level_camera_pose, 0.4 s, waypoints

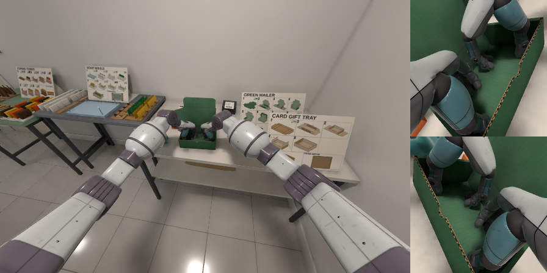R 12 629 674, 0 100 -2, -51 2 86, 53, tips 21 21 153, 30 94 154, 5 94 154. L -103 631 685, 2 100 -2, -67 0 -74, 54, tips 22 -21 152, 30 -98 154, 6 -93 153. Base. Head 4 42. Camera 1433, 0 66 75, 100 0 0
R503657418500600498449502586053t500500500i500500500m500500500 L474658421502600498433500426054t500500500i500500500m500500500 B500500500 E500500

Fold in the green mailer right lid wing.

R503658419500600497449502586053 L473666421501600498433500426054t500500501i499503500m500497501
